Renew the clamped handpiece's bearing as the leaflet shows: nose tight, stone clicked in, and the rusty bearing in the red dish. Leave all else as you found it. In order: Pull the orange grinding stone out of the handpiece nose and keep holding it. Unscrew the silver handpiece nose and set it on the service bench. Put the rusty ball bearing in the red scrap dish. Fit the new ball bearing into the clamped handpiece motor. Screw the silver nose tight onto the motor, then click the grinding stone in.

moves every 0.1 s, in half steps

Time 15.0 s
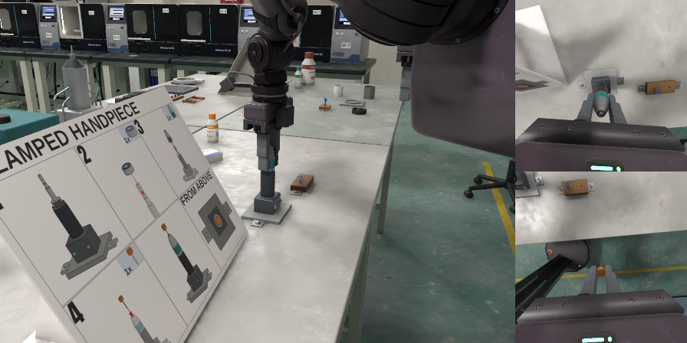C520 R580548492500600499534500594015e652464490 L506574456500600500544500590025e478463400

L500498498500394500500
L500498498500392500500
L500498496500392500500
L500498496502392500500
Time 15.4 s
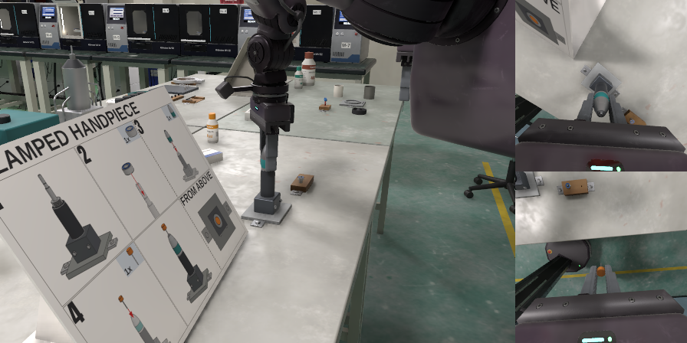C520 R580548492500600499534500594015e652464490 L506574456500600500464500593025e474469399

L500498496500392500500e490524499
L500498496500392500500
L500498496502392500500
L500498496500392500500
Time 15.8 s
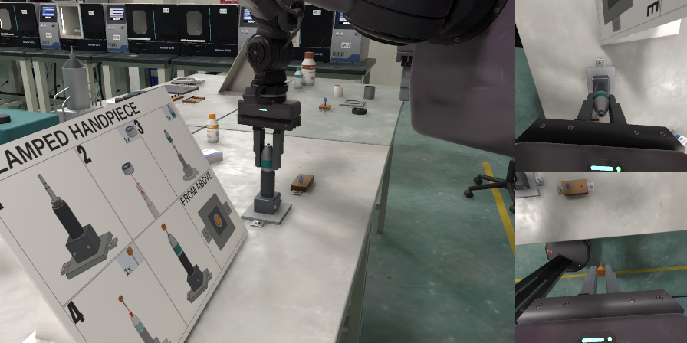C520 R580548492500600499534500594015e652464490 L505574456500600500407500536025e471474398

L500498496500394500500e494518500
L500498496502392500500
L500498496500392500500e500506502
L500498496500392500500e502496502
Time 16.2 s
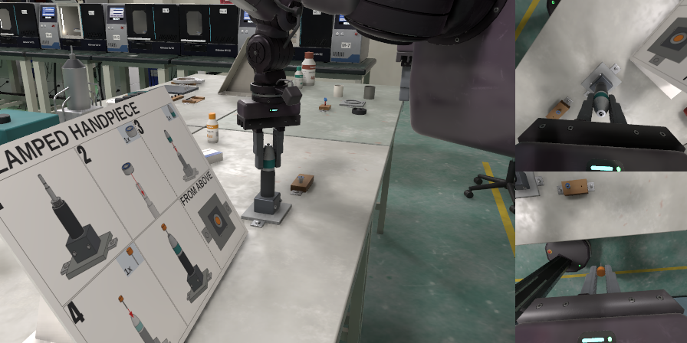C520 R580548492500600499534500594015e652464490 L505574456500600500410500456025e470478397

L500498496500392500500
L500498496500392500500e502504504
L500498496500392500500e502496502
L502498496500392500500e504496504
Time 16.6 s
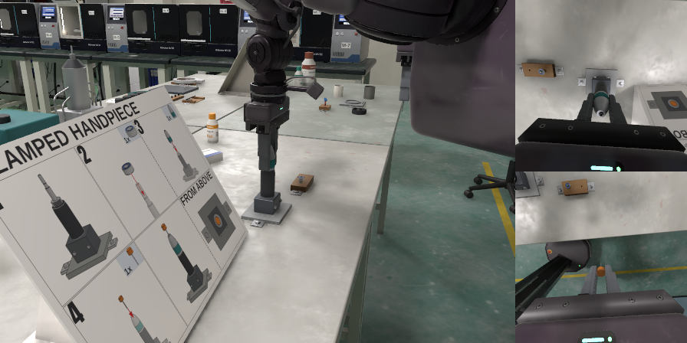C520 R580548492500600499534500594015e652464490 L505574456500600500462500408025e470478397

L502498496500392500500e502502504
L502498496500392500500
L502498496500392500500e502498502
L500498498500392500500
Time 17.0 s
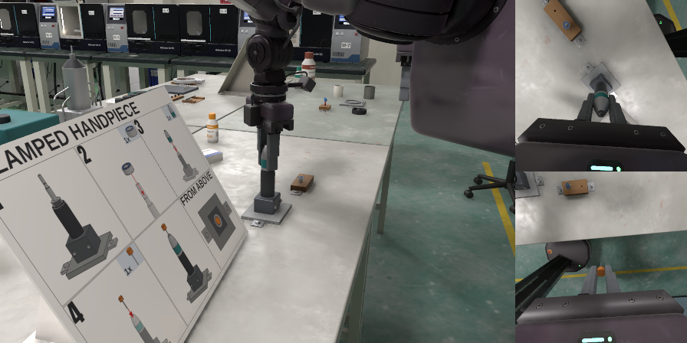C520 R580548492501600499534500594015e652464490 L505574456500600500552500415025e470478397

L500498498500392500500e504498504
L500498498502392500500e504494504
L500498498500392500500
L500498498500392500500e502502504
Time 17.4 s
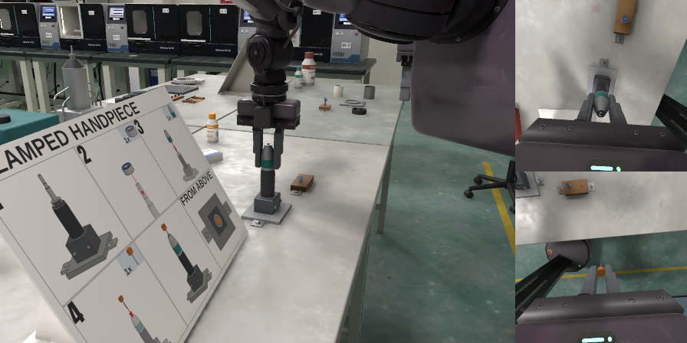C520 R580548492500600499534500594015e652464490 L505574456500600500598500481025e470478397

L500498498502392500500e504496502
R500498498 L500498498500400500510
L500498498500438500500
hold
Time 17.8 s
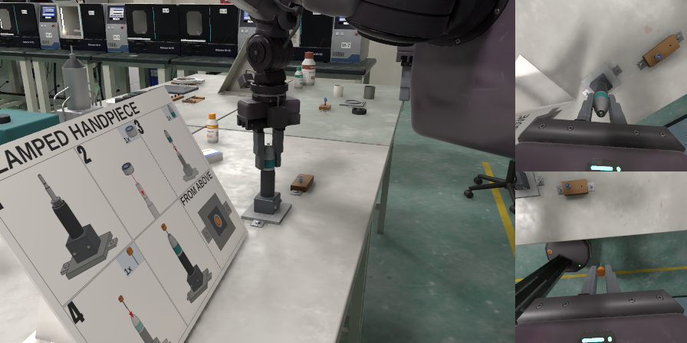C520 R580548492500600499534500594015e652465490 L505574456500600499590500544025e469479397

hold
hold
hold
L500498496500506500500
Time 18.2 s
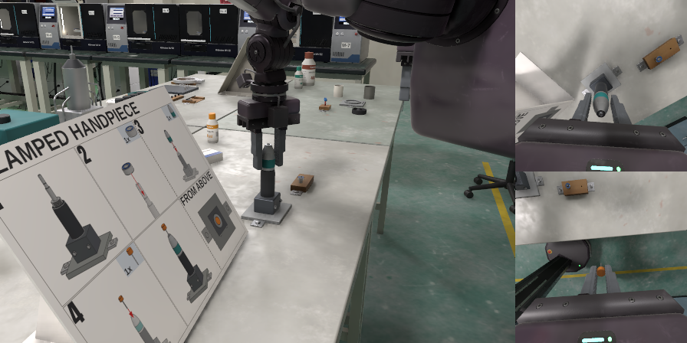C520 R580548492500600499534500594015e652464490 L505574456500600500588500547035e469479397

L500498496500544500500
L500498498500586500500e508482507
L500500498500606500500
L500500496500608500500e510476505
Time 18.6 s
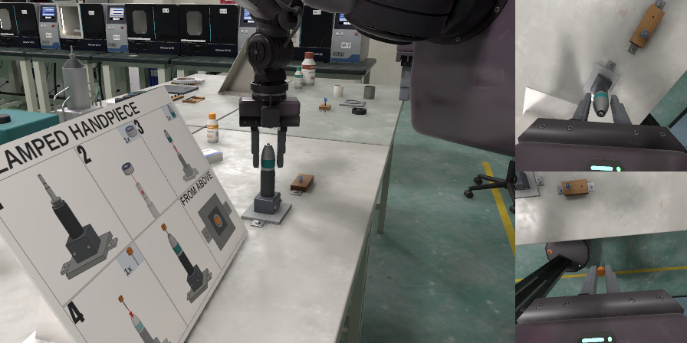C520 R580548492500600499534500594015e652464490 L505574456500600499600500494035e470476398

L500498496502608500500
L500498498502608500500e512476505
L500500496500608500500
L500498498500608500500
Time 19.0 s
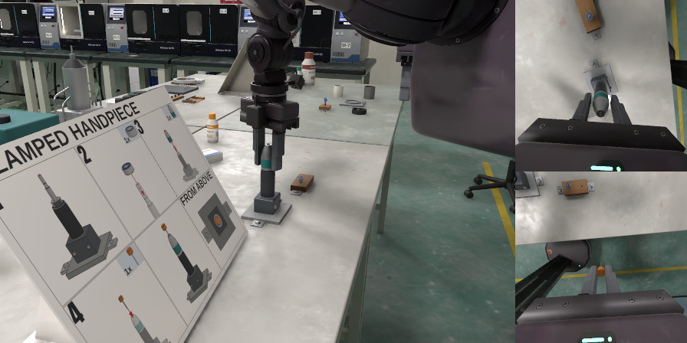C520 R580548492500600499534500594015e652464490 L506574456500600500563500422035e473471398

L500498498500606502500e515474509
L500498498500608502500
L500498498500608500500
L500500496500608500500
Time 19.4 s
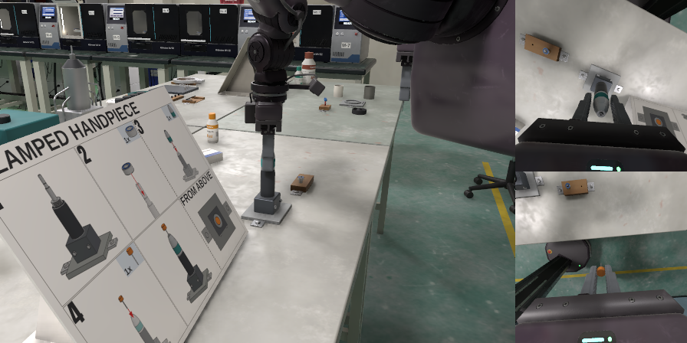C520 R580548492500600499534500594015e652464490 L506574456500600500485500401035e476465399

L498500496500608500500e508494505
L500498498500608500500e500500500
L500498498500606500500e500502502
L498498496500608500500e500504502
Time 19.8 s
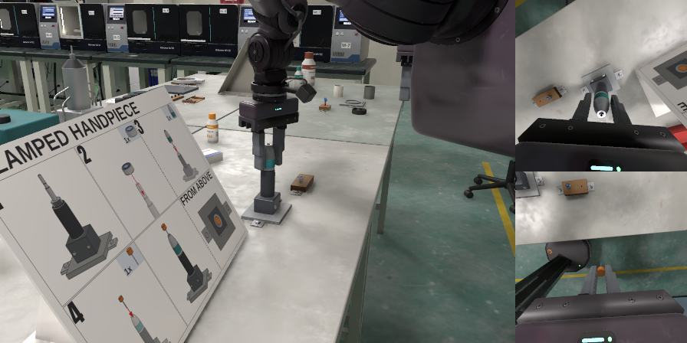C520 R580548492500600499534500594015e652464490 L506574456500600500417500444035e476464400

L498500496500608500500
L500500498500608500500e500502502
L502498498500608500500e500506504
L500498496500608500500e500504502
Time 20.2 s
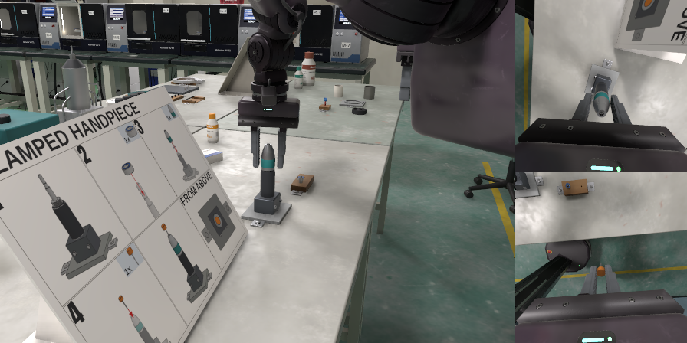C520 R580548492500600499534500594015e652464490 L506574456500600500403500523035e477464400

L498498496500608500500e502500502
L500500498500608500500e500502502
L500500498500608500500e502502504
L500498498500606500500e500502502
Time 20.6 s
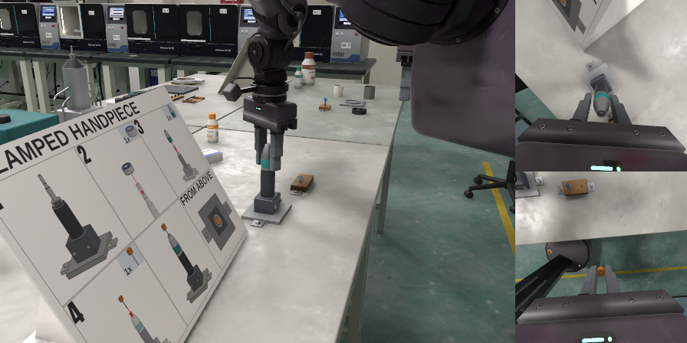C520 R580548492500600499534500594015e652464490 L506574456500600500443500582035e477464400

L500498498500608500500e502500502
L500500496500608500500
L500500496500608500500
L500498498500600500500
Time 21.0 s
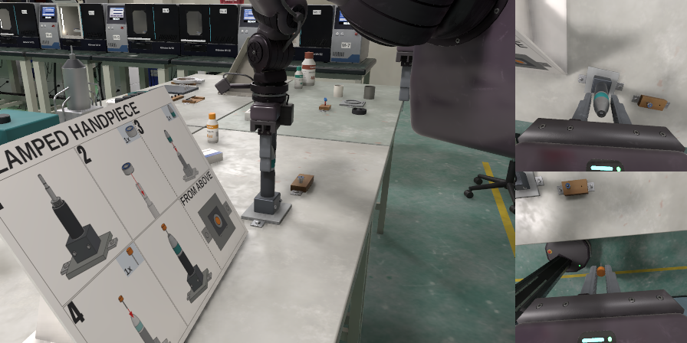C520 R580548492500600499534500594015e652464490 L505574456500600500532500595035e478461400

L500498498500562500500
hold
hold
hold
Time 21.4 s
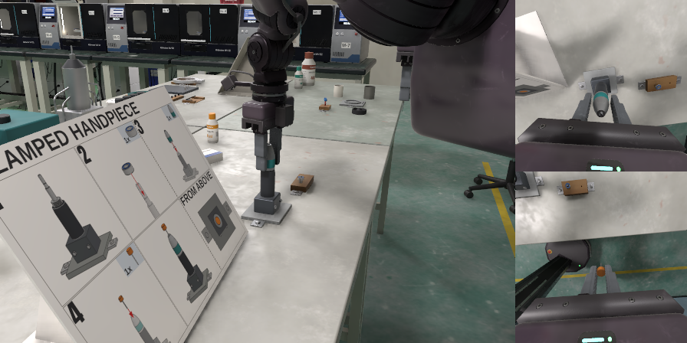C520 R580548492500600499534500594015e652464490 L505574456500600500557500582035e480460400

hold
hold
L498498496
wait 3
L500500498500500500464
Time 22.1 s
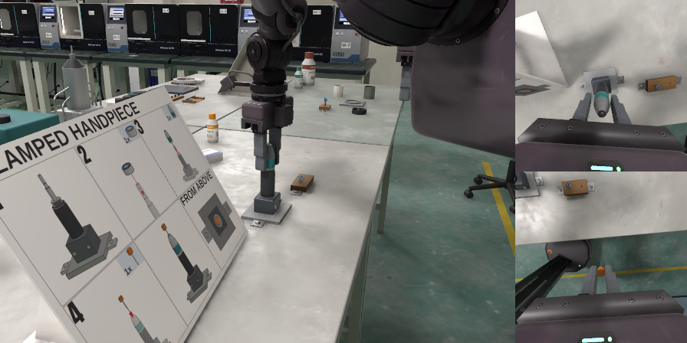C520 R580548492500600499534500594015e652464490 L505574456500600500556500583035e480460400

hold
hold
L500498496
hold
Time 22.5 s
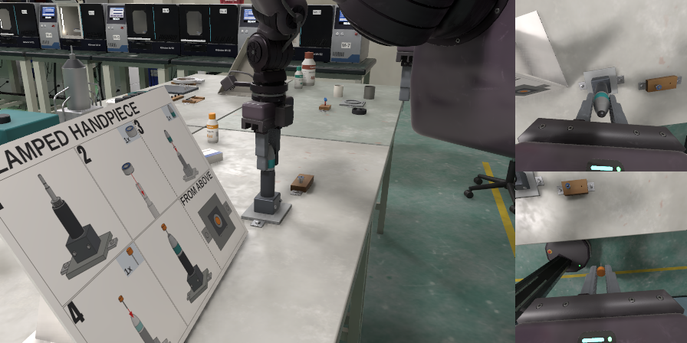C520 R580548492500600499534500594015e652464490 L505574456500600500556500583026e480460400

hold
hold
hold
L498498496500476500500
L498498496500432500500
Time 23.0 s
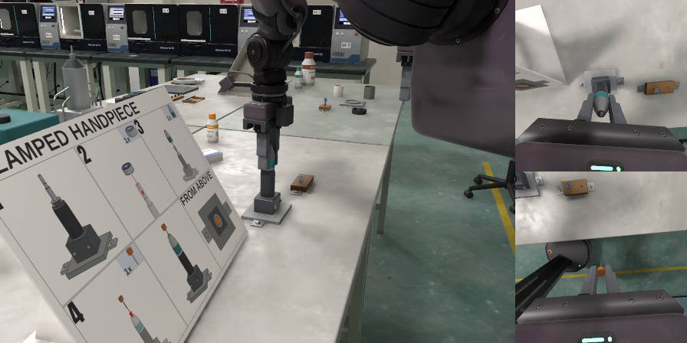C520 R580548492500600499534500594015e652464490 L505574456500600500544500590025e479460400

L498498496500402500500
L498498496500392500500
L498498496500392500500e486524499
L498498496500392500500
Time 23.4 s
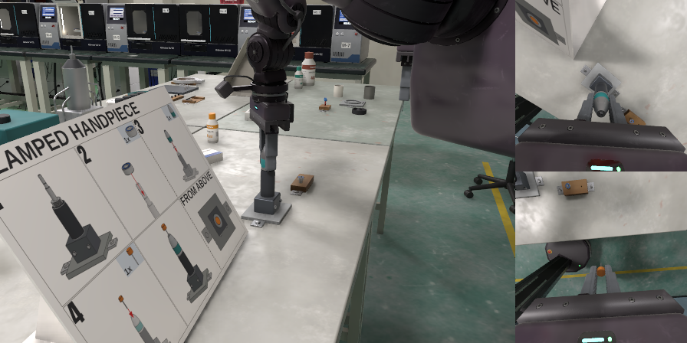C520 R580548492500600499534500594015e652464490 L505574456500600500464500593025e475466399

L498498496500392500500
L498498496500392500500
L498498496500392500500
L498498496500392500500e492522499
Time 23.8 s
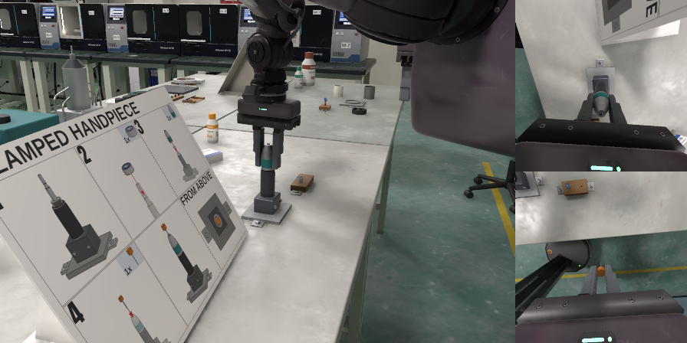C520 R580548492500600499534500594015e652464490 L505574456500600500407500536025e472472398

L498498496500392500500
L498498496500394500500
L498498496500392500500
L498498496502392500500e494520500
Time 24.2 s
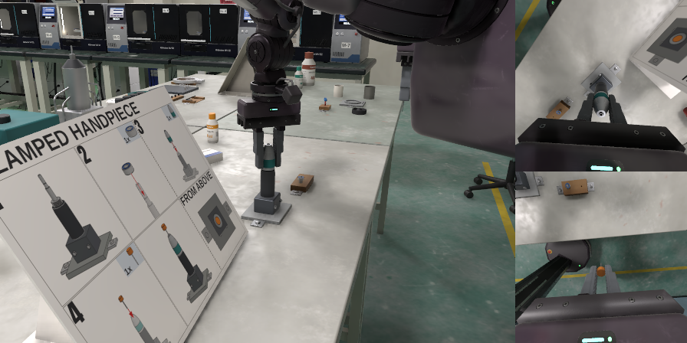C520 R580548492500600499534500594015e652464490 L505574456500600500406500466025e470477397

L498498496500392500500e502502504
L498498496500392500500e504498504
L498498496500392500500
L498498496500392500500e504496504
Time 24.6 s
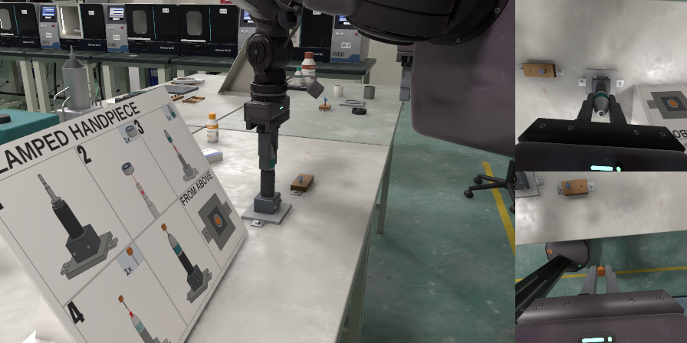C520 R580548492500600499534500594015e652464490 L505574456500600500472500404025e469479397

L498498496500392500500
L498498496500392500500e504496504
L498498496500392500500e504496504
L498498496500392500500
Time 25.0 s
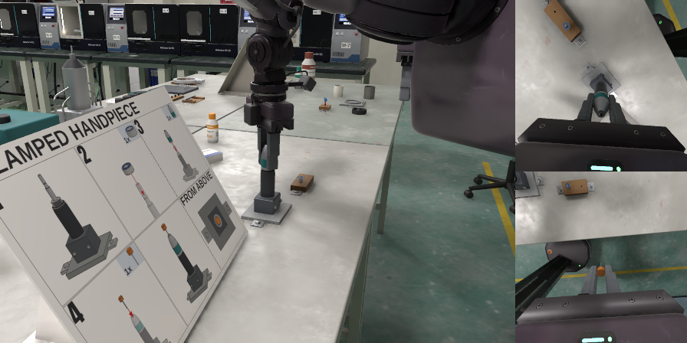C520 R580548492500600499534500594015e652464490 L505574456500600500552500415025e470477397

L498498496500392500500e502498502
L498498496500392500500
L498498496500392500500e504496504
L498498496500392500500e504494504
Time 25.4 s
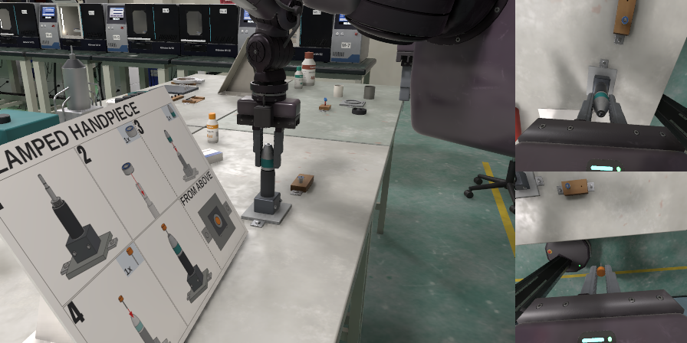C520 R580548492500600499534500594015e652464490 L505574456500600500598500481025e470478397

L498498496500392500500
L498498496500392500500e498518502
L498498496500418500510
L498498496500462500500
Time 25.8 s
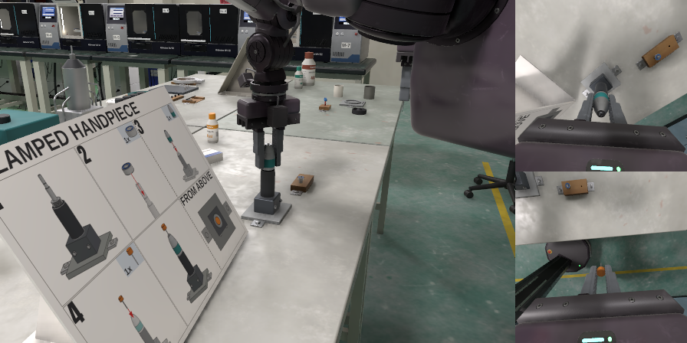C520 R580548492500600499534500594015e652464490 L505574456500600500590500544025e469480397

hold
hold
hold
hold
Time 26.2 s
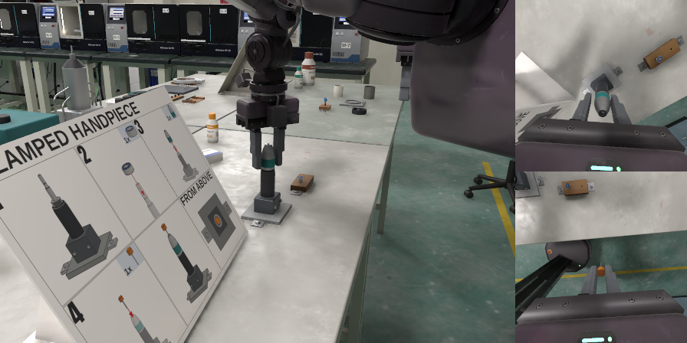C520 R580548492500600500534500594015e652464490 L505574456500600500588500548035e469480396

L502500498500524500500
L502500498500568500500
L500498498500598500500e510476507
L500498498502608500500
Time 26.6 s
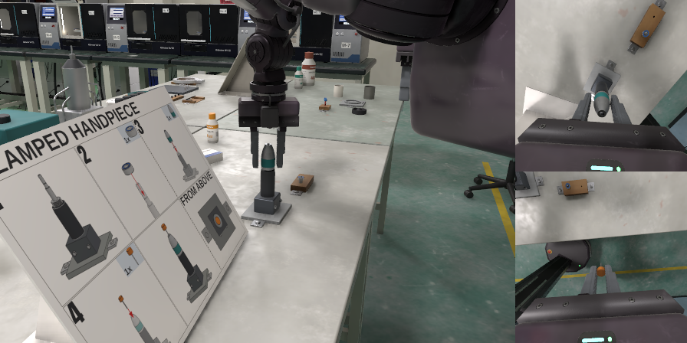C520 R580548492500600499534500594015e652464490 L505574456500600499600500505035e470478397

L500498498502608500500
L500498496500608502500e510480507
L500498496500608502500
L500498498500608500500e514476507
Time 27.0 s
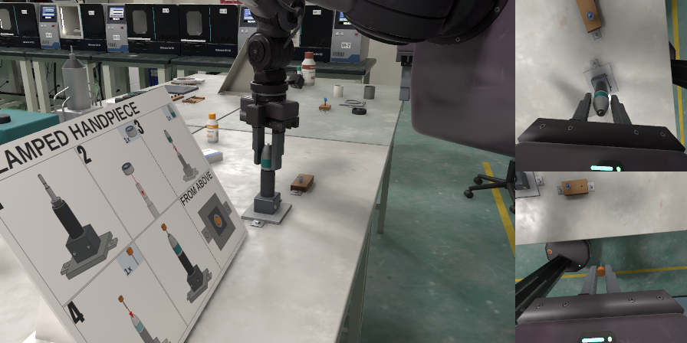C520 R580548492500600499534500594015e652464490 L505574456500600500571500430035e471473398

L500500498500608500500
L500500498500608500500
L500498496500608500500e516474507
L498498496500606500500
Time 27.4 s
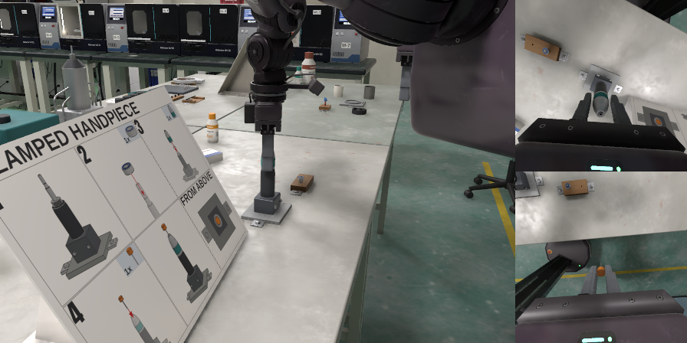C520 R580548492500600499534500594015e652464490 L505574456500600500496500400035e474467399

L500498498500608500500
L500500498500608500500e510490507
L500498498500608500500
L500498496500608500500e500502502
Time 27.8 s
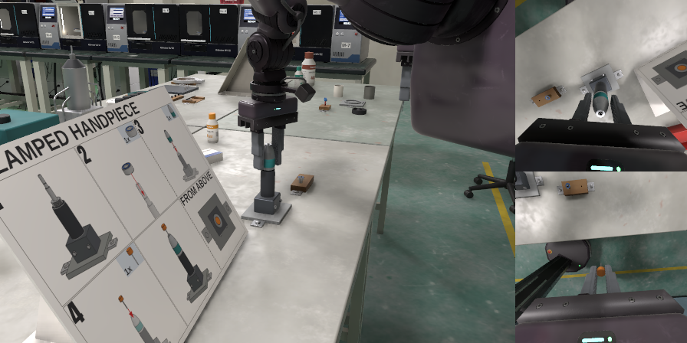C520 R580548492500600499534500594015e652464490 L505574456500600500417500444035e477463400

L500498496500608500500
L498500496500608500500e496508500
L500500498500608500500
L500500498500606500500e498506502
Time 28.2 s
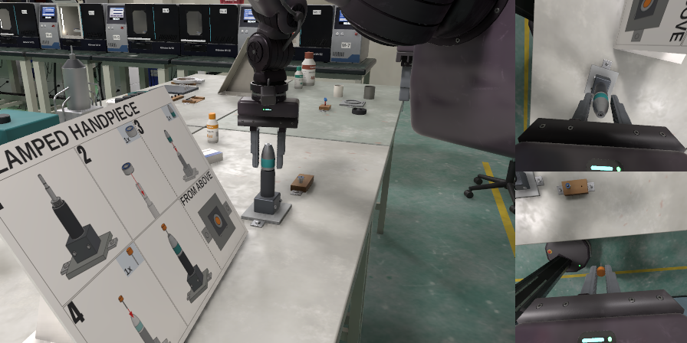C520 R580548492500600499534500594015e652464490 L505574456500600500403500523035e477464399

L500498498500608500500
L500498496500608500500e500504502
L500498496500608500500
L500500496500608500500e498506502
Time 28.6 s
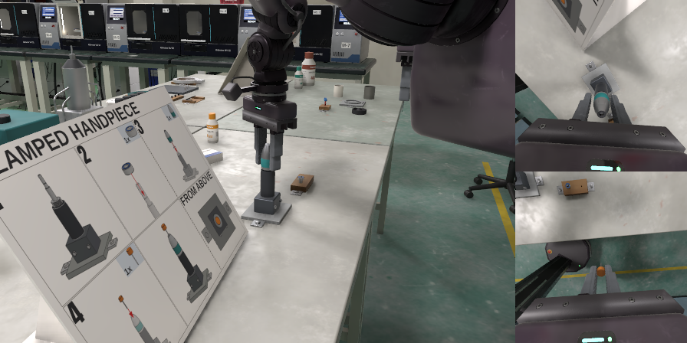C520 R580548492500600499534500594015e652464490 L505574456500600500443500582035e477463399

L498498498500608500500
L498498498500606500500
L500498498500608500500
L502500496500608500500
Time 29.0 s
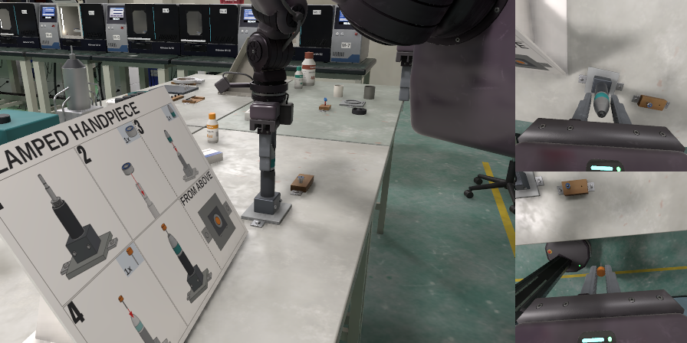C520 R580548492500600499534500594015e652464490 L505574456500600500532500595035e479461400

L500500498500582500500
L498498498500540500500
hold
hold
hold
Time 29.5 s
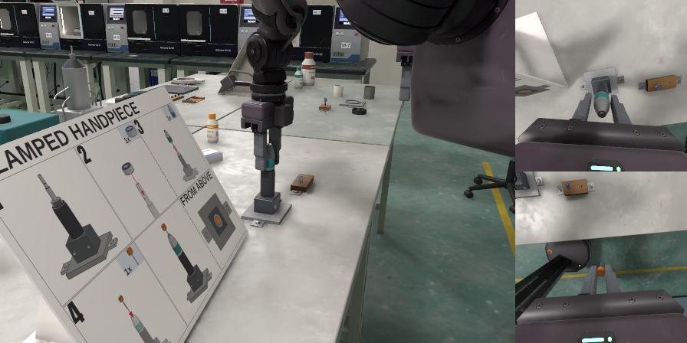C520 R580548492500600499534500594015e652464490 L505574456500600500557500582035e481458400

L500498498500498500464
hold
L500500496500500500500
L500500496
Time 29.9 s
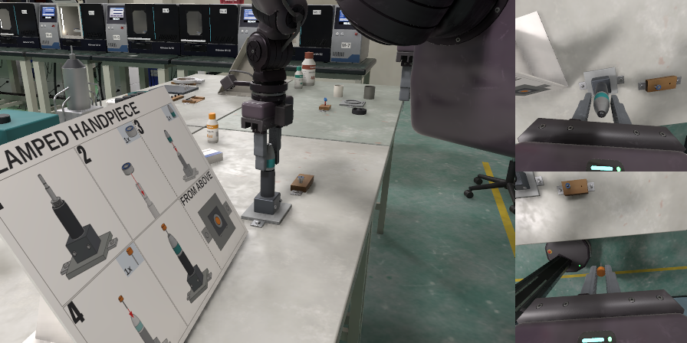C520 R580548492500600499534500594015e652464490 L505574456500600500556500583035e481458401

hold
hold
hold
hold
L498498496500476500500
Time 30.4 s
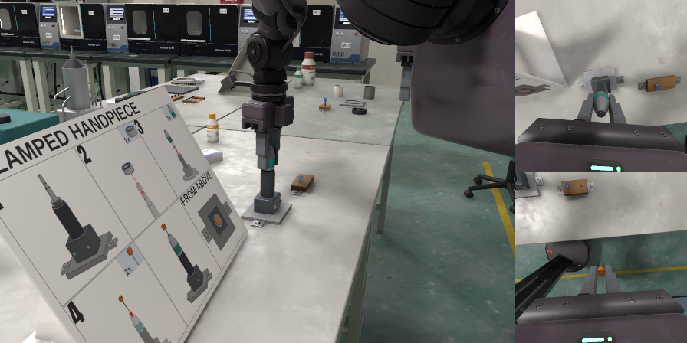C520 R580548492500600499534500594015e652464490 L505574456500600500557500582025e480458401

L498498496500432500500
L498498496500402500500
L498498496500392500500
L498498496500392500500
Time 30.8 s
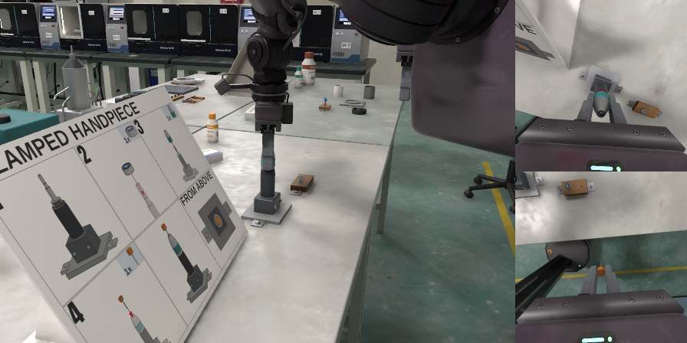C520 R580548492500600499534500594015e652464490 L505574456500600500494500600025e477464399

L498498496500392500500e488522499
L498498496500392500500
L498498496500392500500
L498498496500392500500
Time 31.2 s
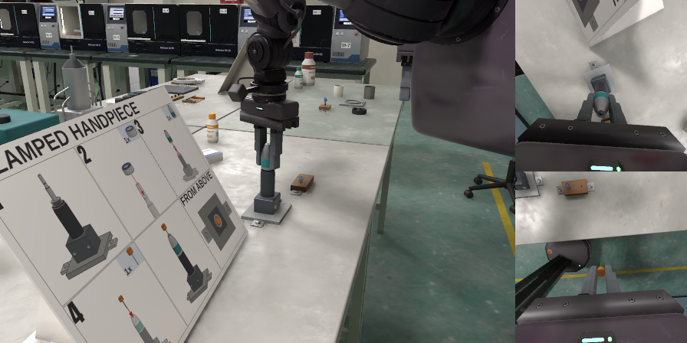C520 R580548492500600499534500594015e652464490 L505574456500600500422500563025e473469398

L498498496500392500500
L498498496500394500500e492522499
L498498496500394500500
L498498496500392500500
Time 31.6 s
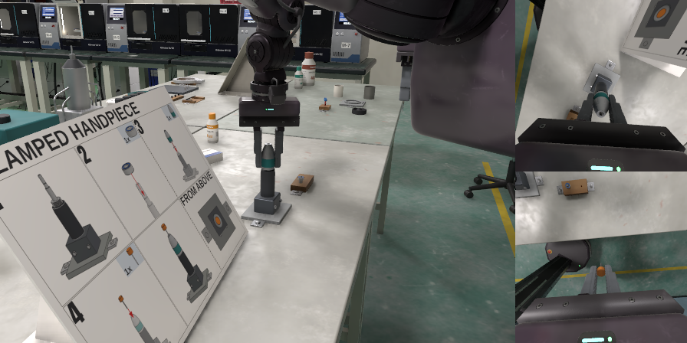C520 R580548492500600499534500594015e652464490 L505574456500600500401500486025e471474397

L498498496500392500500
L498498496500392500500e496514500
L498498496500392500500e504496504
L498498496500392500500
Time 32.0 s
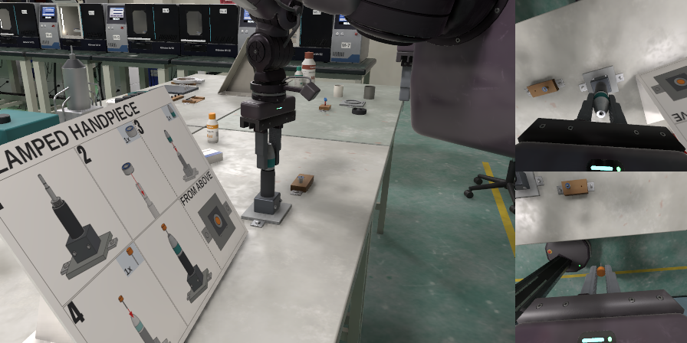C520 R580548492500600499534500594015e652464490 L505574456500600500444500417025e470477397

L498498496500392500500e500504502
L498498496500392500500e504496504
L498498496500392500500e502498502
L498498496500392500500e504496504
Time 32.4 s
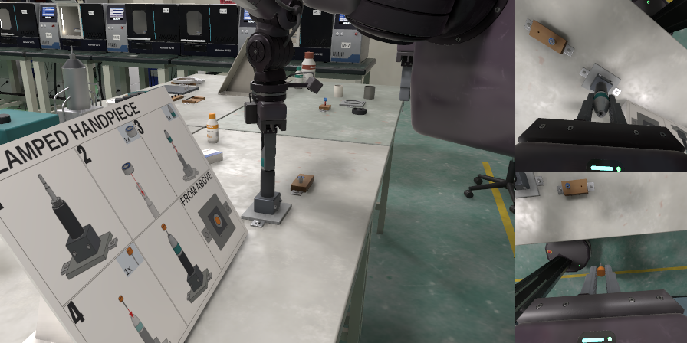C520 R580548492500600499534500594015e652464490 L505574456500600500523500403025e470478397

L498498496500392500500
L498498496500392500500e502504504
L498498496500392500500e506492504
L498498496500392500500
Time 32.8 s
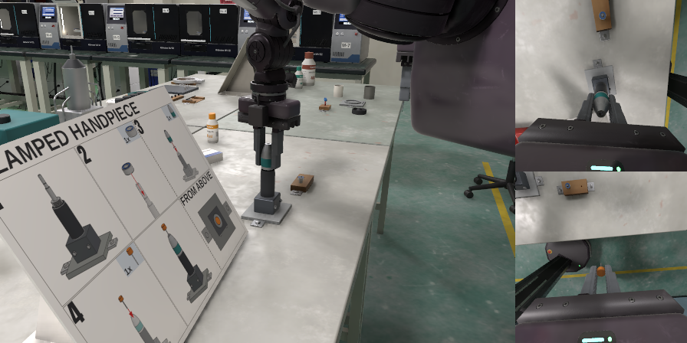C520 R580548492500600499534500594015e652464490 L505574456500600500588500452025e470477397

L498498496500392500500e504496504
L498498496500392500500
L498498496500392500500e498512502
L498498496500416500510
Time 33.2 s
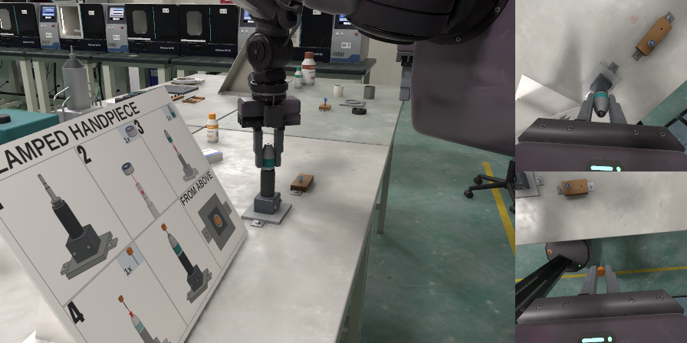C520 R580548492500600499534500594015e652464490 L505574456500600500595500532025e469479397

L498498496500462500500
hold
hold
hold
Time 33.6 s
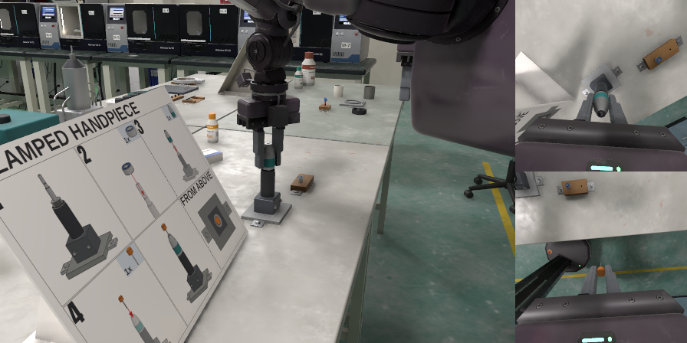C520 R580548492500600499534500594015e652464490 L505574456500600500588500548034e469480397

hold
L502498498500524500500
L502500498500568500500e508484507
L500500498500598500500
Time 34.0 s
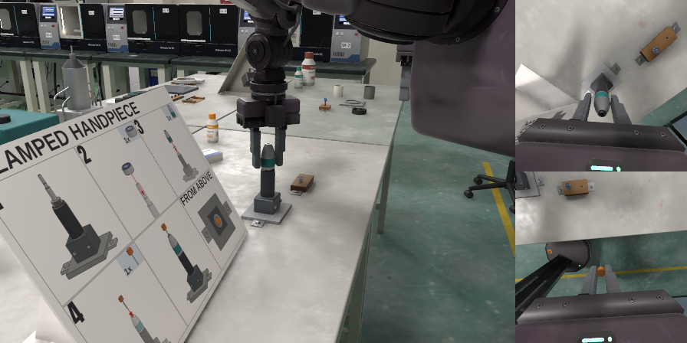C520 R580548492500600499534500594015e652464490 L505574456500600500597500525035e470478397

L500498498500608500500
L500498498500608500500e510478505
L500498498502608500500
L500498498502608500500e512476505
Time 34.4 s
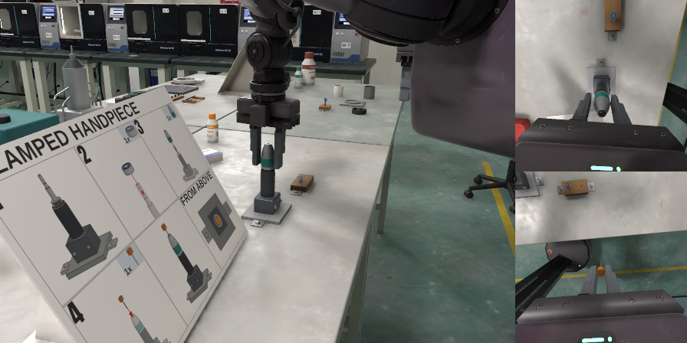C520 R580548492500600499534500594015e652464490 L505574456500600500589500455035e471473397

L500498496500608500500
L500500496500608500500
L500500496500608500500e517474509
L500498498500608502500
